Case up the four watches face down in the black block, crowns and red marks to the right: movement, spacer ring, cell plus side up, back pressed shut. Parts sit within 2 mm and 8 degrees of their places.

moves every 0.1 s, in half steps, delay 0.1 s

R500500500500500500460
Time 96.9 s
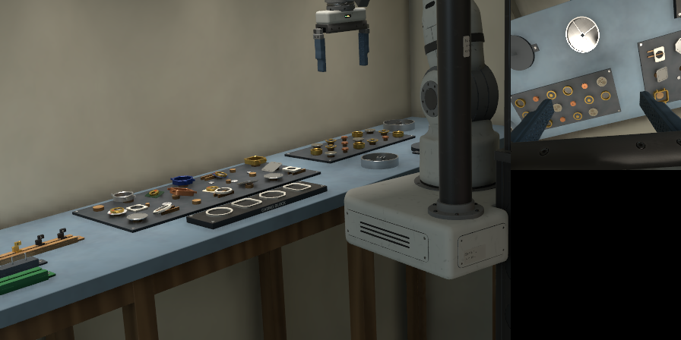C513 R546560734500600499416500445110e579465655

R491506499500500500460
R480516497500498500460
R454536496500496500460
R426558496500492500460
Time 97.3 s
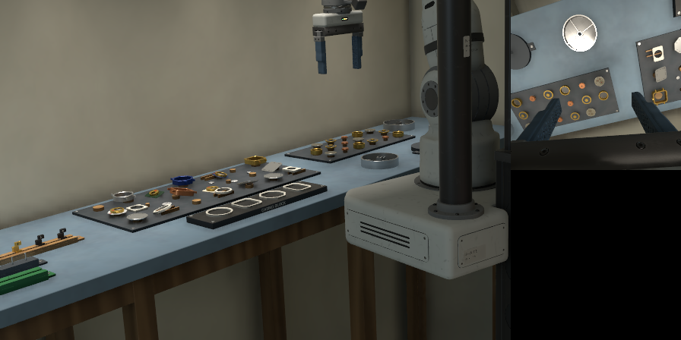C513 R543562734500600499417500445085e578465656

R406574495500490500500
R402578494501490502500
R403576492501490502500
R403576492501490502500
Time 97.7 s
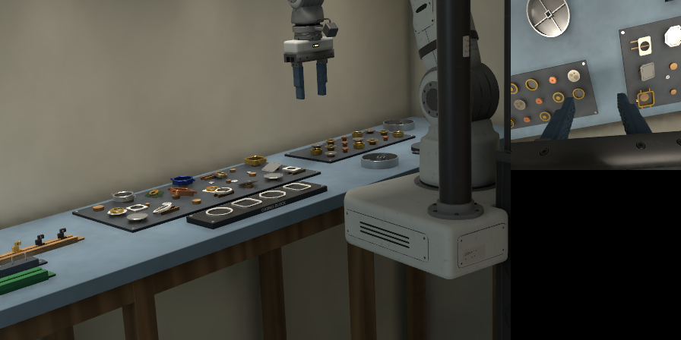C513 R525577733500600499420500439050e569469665

R401576492501490502500
R402578494501490502500
R408576494501492502500
R419572494501492502500
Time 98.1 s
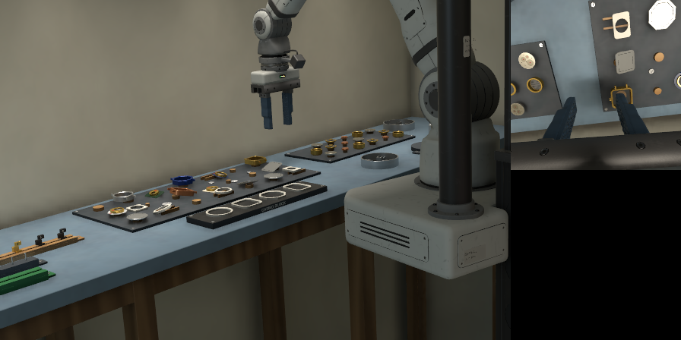C513 R505593731500600499425500434050e554477674

R438556494501494502500
R458538497501496502500
R478522498
hold
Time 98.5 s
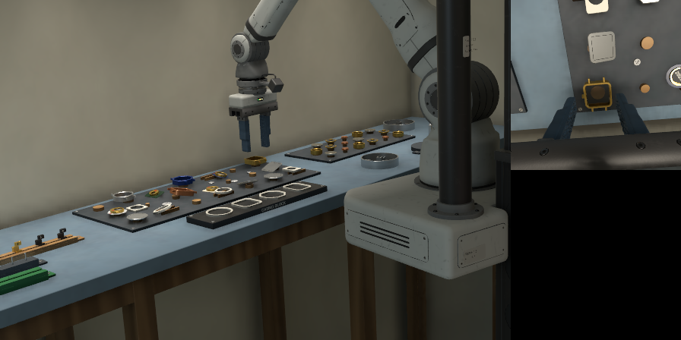C513 R493604731500600500427500431050e544485679

R498502501500500500500
hold
hold
R502500499
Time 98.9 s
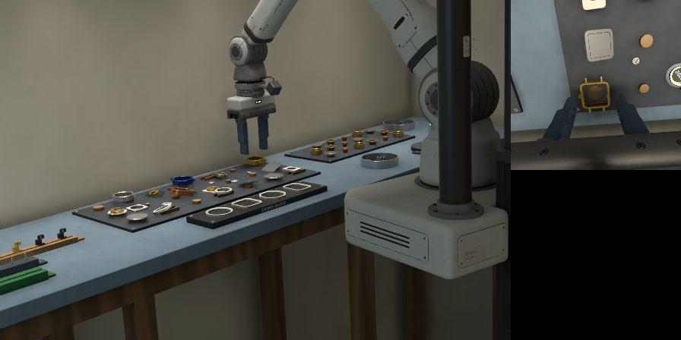C513 R493605731500600500427500431050e542486680

hold
R503502501
R501508502
R503514501
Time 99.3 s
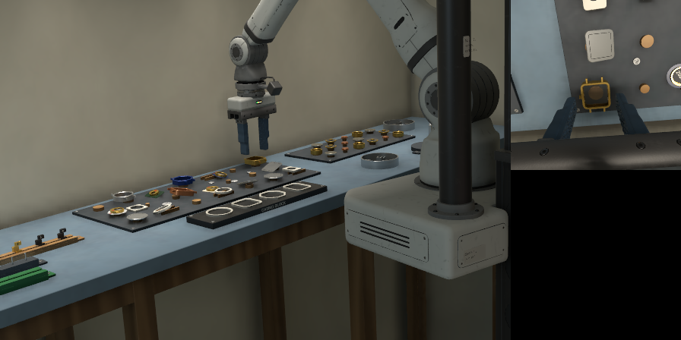C513 R493605731500600500427500431050e542486680

R503518501
R503518501499500498500
R500516500
R500512500
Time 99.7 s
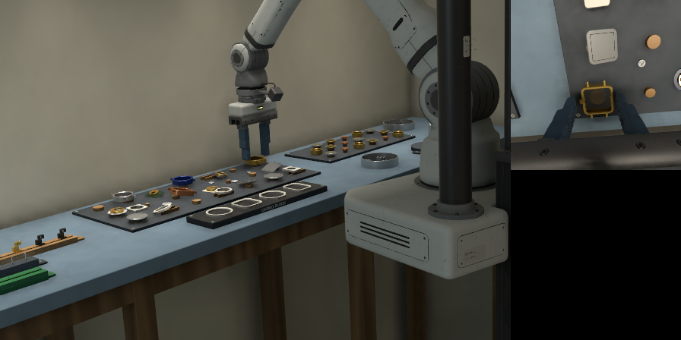C513 R493609731501600499427500431050e541487681

R500508500
hold
hold
R500500500500500500491
hold
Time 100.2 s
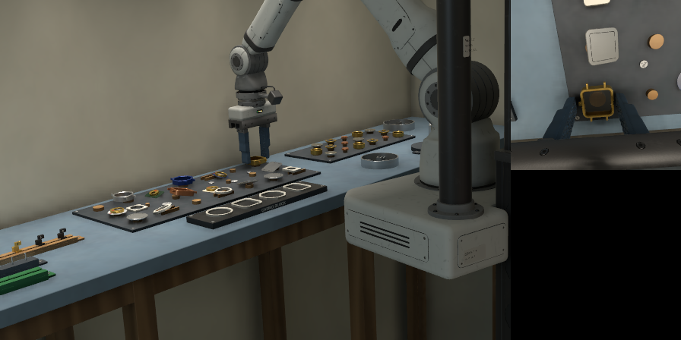C513 R493610731501600499427500431050e541488682

hold
hold
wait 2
R500484500
R500470496
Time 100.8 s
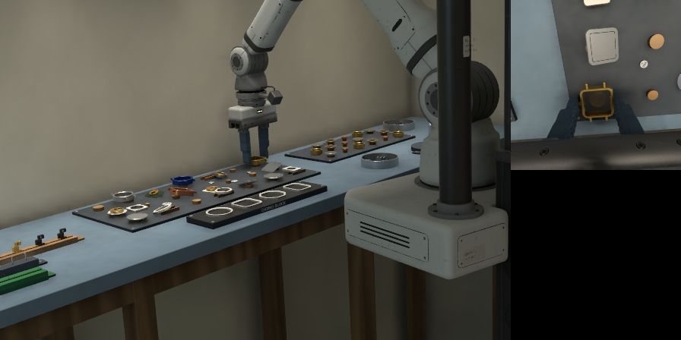C513 R493610731501600499427500431043e541488682

R499462481
R499468458
R496478420
R494486387
